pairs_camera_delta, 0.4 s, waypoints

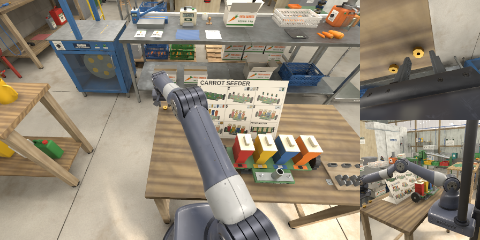R -92 -92 967, 1 45 89, -100 0 1, 44. Base. Camera 715, 0 -65 -76

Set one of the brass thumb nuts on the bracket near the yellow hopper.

position x=+1 y=+15 z=+16 rotation rx=-0.1 ry=+0.1 rz=+0.0 | base forward=+0 left=+0 turn_left=+0.0
